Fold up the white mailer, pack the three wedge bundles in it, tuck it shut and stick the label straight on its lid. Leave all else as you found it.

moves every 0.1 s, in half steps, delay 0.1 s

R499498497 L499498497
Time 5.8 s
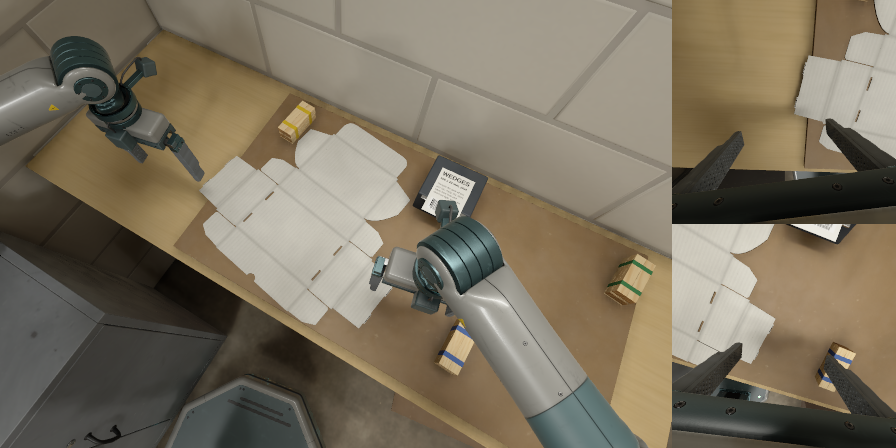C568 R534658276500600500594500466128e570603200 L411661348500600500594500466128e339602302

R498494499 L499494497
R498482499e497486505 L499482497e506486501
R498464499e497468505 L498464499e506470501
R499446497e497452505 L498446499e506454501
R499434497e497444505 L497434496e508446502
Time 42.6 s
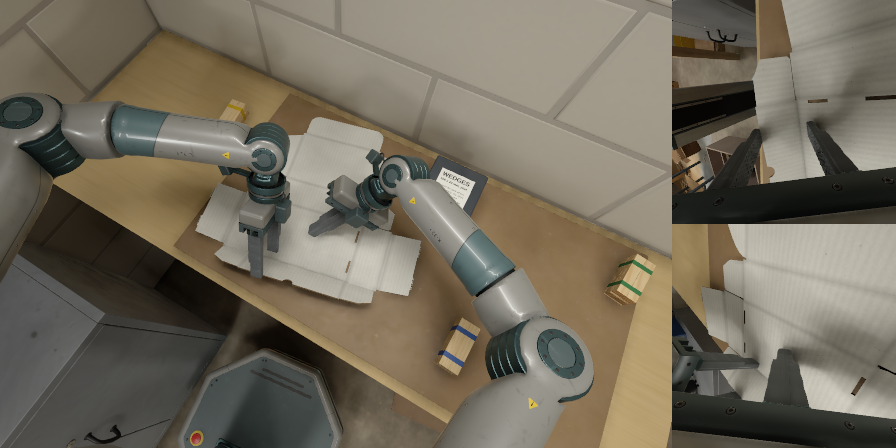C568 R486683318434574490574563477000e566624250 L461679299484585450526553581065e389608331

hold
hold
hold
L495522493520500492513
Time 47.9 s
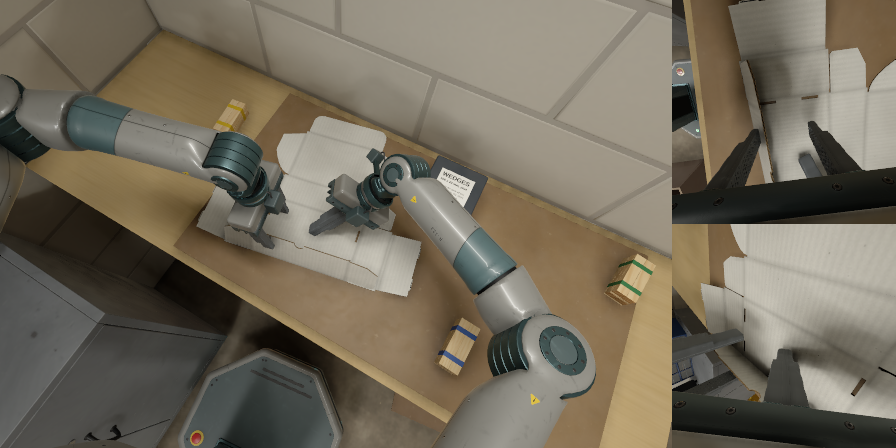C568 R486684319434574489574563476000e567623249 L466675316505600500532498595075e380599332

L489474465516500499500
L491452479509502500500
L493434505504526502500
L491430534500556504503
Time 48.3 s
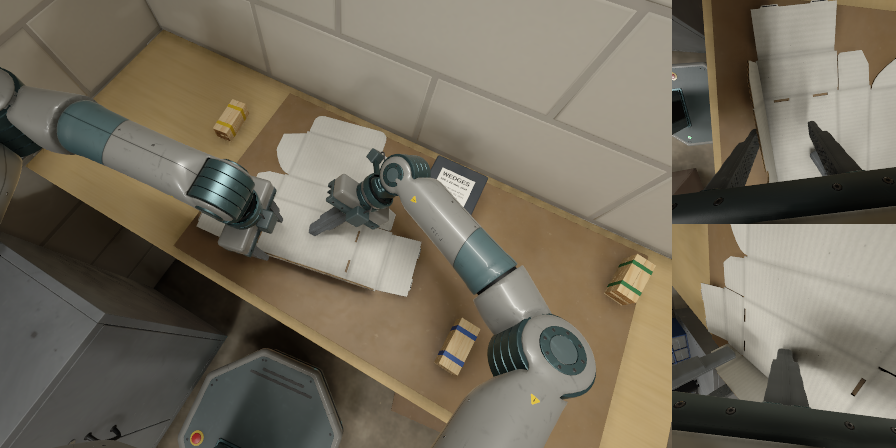C568 R486684319434574489574563477000e567623249 L464671310505600508533490594075e381594332

R495518493503504495500 L487448559499584506500e471466498
R494520494509510491500 L487470572498600508500
R494520494515516488500 L486490578498608508500
R495520493518518487500 L486502583497614510500
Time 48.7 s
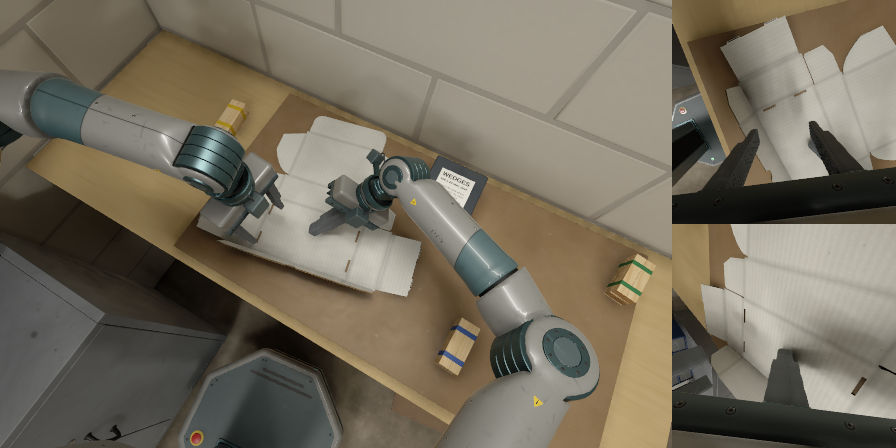C568 R486684319435576494575562476000e569622247 L463663319505600505570493571077e376590332

R497518494519518485500 L484508586498616508503
R497518494519518485500 L484514591496616507500
R497516494519520485500 L485522592498612504505
R497516494519520485500 L486544595499598497500
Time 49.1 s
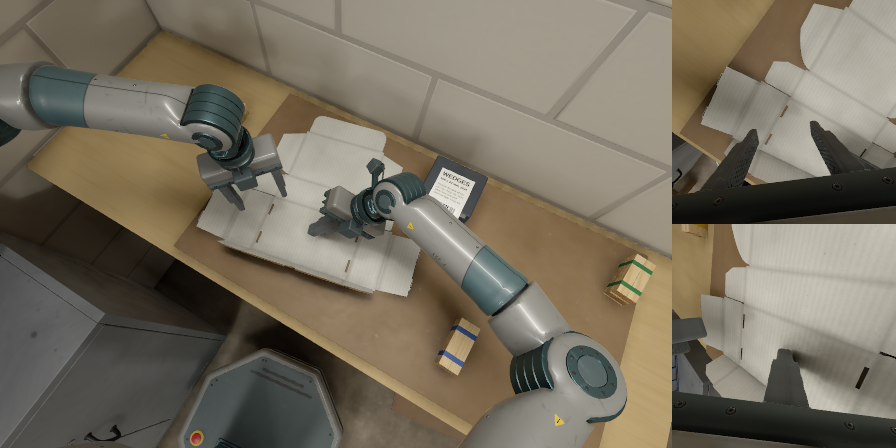C568 R485684319441580510577560476000e574620242 L460664333502600501599497516086e374593332

R499516493521522486500 L486564595499578493500
R499516493521522486500 L488570582498554490500
R499514493520520488500 L490560565501536489500
R499514493514514491500 L496538538
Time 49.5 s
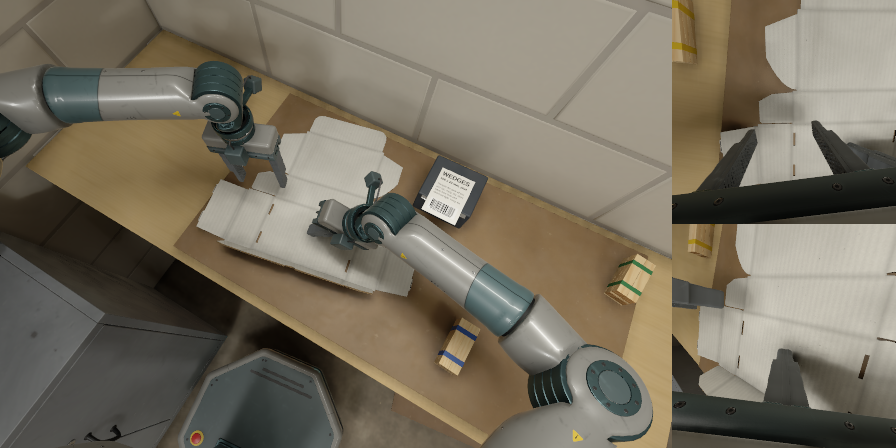C568 R485684319449581528578558475000e577618237 L459673347506600497596494474085e371600332

R497514492506508494500 L497520519502510496503
L499506506501504498500
R497514492
hold
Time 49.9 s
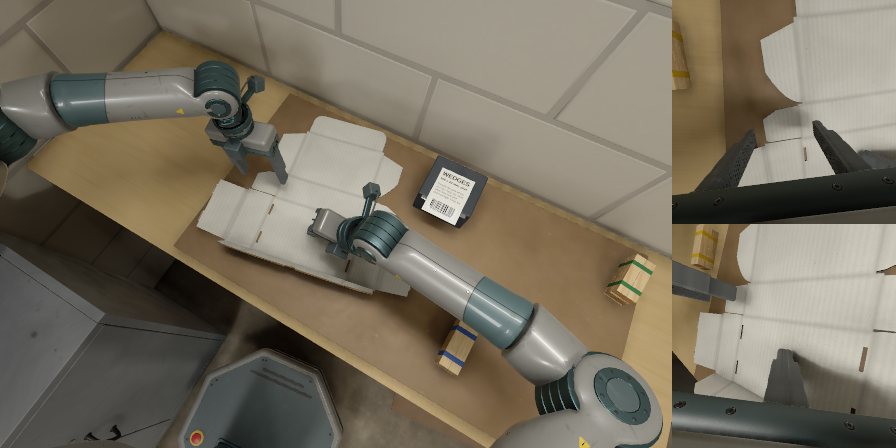C568 R486684319452581535578557474000e578618237 L458677351508600497594492468088e370602332

hold
L499498497
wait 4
L499496497
hold
hold
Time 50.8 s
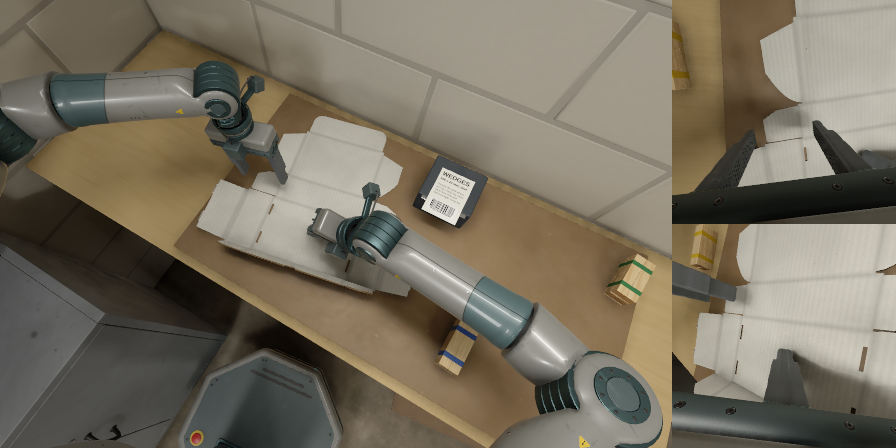C568 R486684319453581535578557474000e578618237 L458677351508600497594491468088e370602332

hold
L501498498
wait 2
L502522501
L505544503500502500500
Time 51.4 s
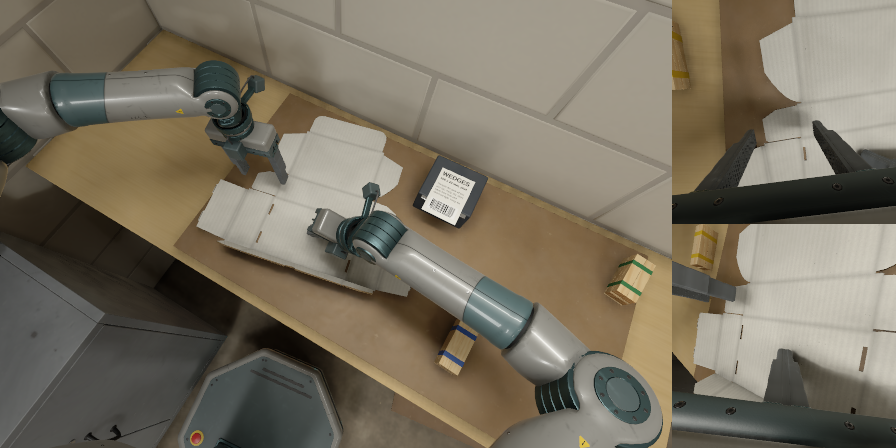C568 R486684319453581535578557474000e578618237 L458677351508600497594491468088e370602332

L505554503e516526499
L504548500
L503538499503502504500
L504532497503500506500
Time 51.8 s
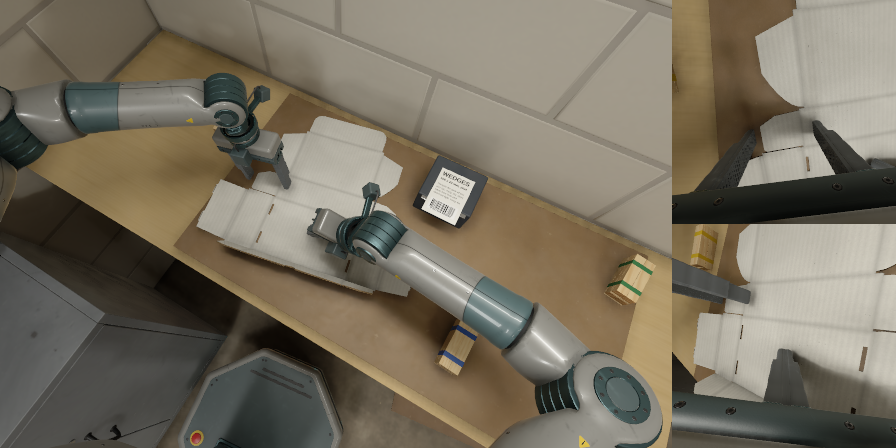C568 R486684319453581535578557474000e578618237 L459685351508600497594492467089e372605332

L504528497504500509500
L506530497
L513528493
L518526491498500499495
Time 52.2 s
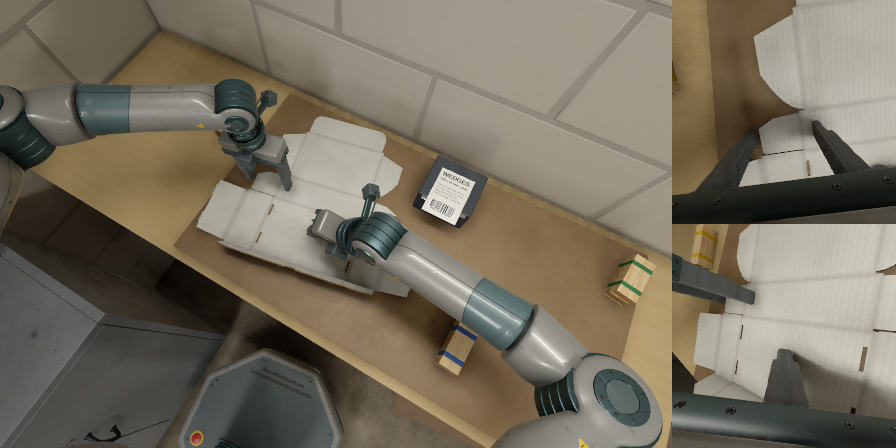C568 R485684318453581535578557474000e578618237 L460685351503600499594497467087e376605332

hold
hold
hold
R497514496 L510526494500500500500
L510522494504500509500
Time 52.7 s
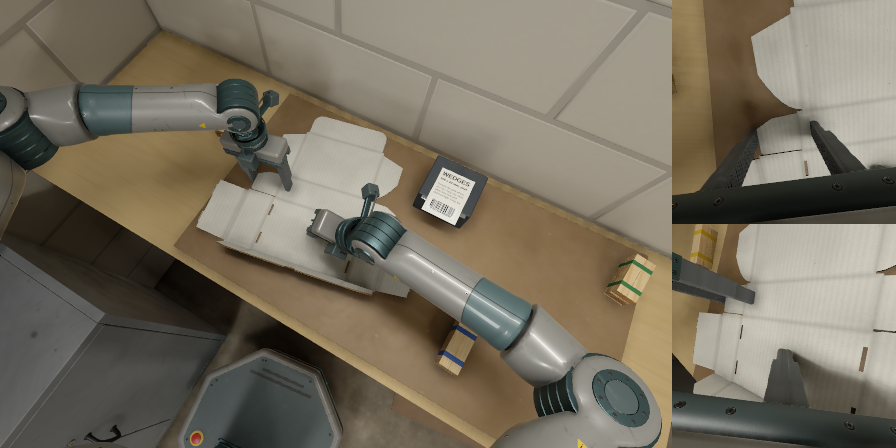C568 R485684318453581535578556474000e578618237 L460685351503600499594497467081e378605332

L510516494508500520495
L510512494511500531500
L510508494513500536492
L510510494513500532500
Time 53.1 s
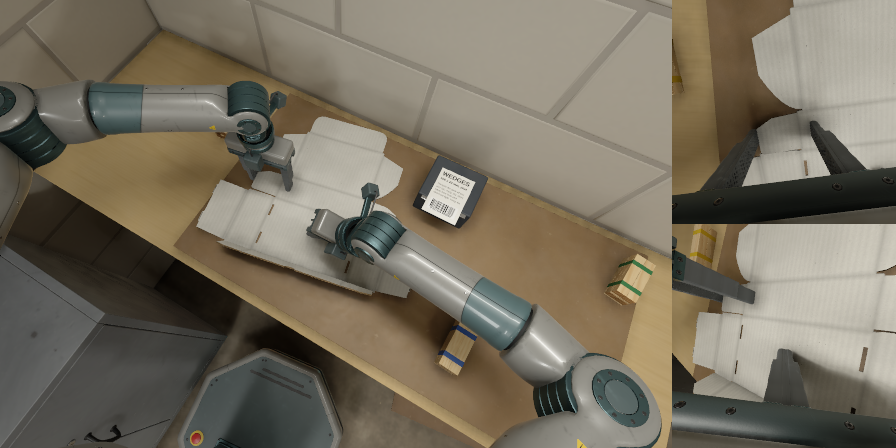C568 R485684318453581534578556474000e578618237 L461684351491600503594510467080e385602332

L507512495510498528490
L507514495507498522500
L507516495506500519488
L507518495507500517500
